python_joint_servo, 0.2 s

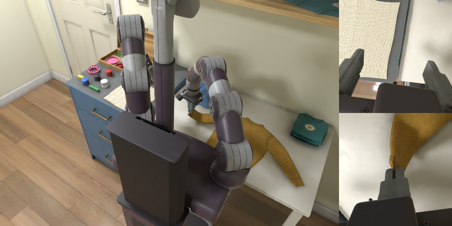R joints -42 49 13 74 0 44 53, 427 141 839, 0 0 -100, -19 -98 0, 2. L joints 40 1 17 115 24 35 -63, 373 382 1011, 34 -3 -94, -9 -100 0, 91. Torso joints 660. Base. Camera -496 -272 1751, 63 37 -68, 51 -86 0
right.servo_j([-0.731, 0.851, 0.225, 1.291, -0.002, 0.768, 0.920])
right.gripper.move(0.002)
left.servo_j([0.695, 0.026, 0.290, 2.006, 0.427, 0.613, -1.108])
left.gripper.move(0.091)
torso.move(0.660)
base.move(0.000, 0.000, 0.000)

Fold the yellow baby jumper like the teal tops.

right.servo_j([-0.688, 0.705, 0.268, 1.434, 0.020, 0.706, 0.860])
right.gripper.move(0.001)
left.servo_j([0.674, 0.025, 0.299, 2.025, 0.392, 0.594, -1.074])
left.gripper.move(0.087)
